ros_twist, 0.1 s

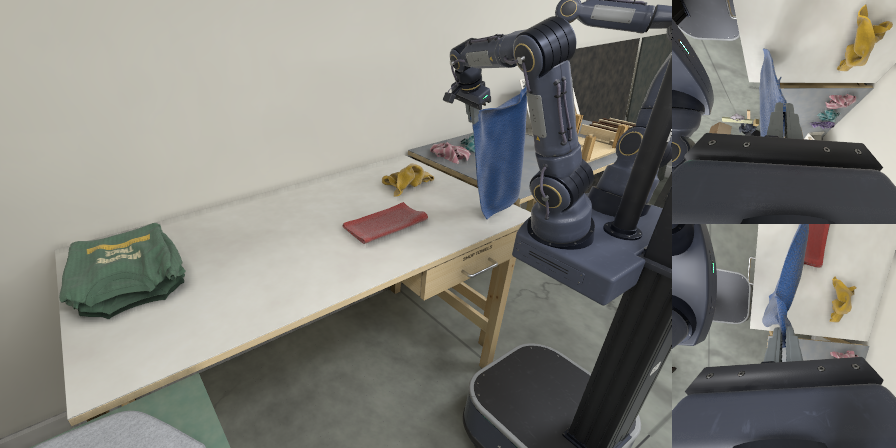R 397 -100 1278, 13 31 -94, 96 21 21, 5. L 423 117 1203, 14 -45 -88, 99 1 15, 3. Base. Camera -446 1163 1589, 74 -45 -50, -54 -84 -3

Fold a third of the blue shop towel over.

right_twist: {linear: {x: -0.016, y: -0.024, z: -0.022}, angular: {x: 0.12, y: 0.02, z: -0.25}}
right_gripper: {position: 0.000}
left_twist: {linear: {x: -0.047, y: 0.016, z: 0.089}, angular: {x: 0.47, y: -0.11, z: 0.08}}
left_gripper: {position: 0.000}
cmd_vel: {linear: {x: 0.000, y: 0.000}, angular: {z: 0.00}}
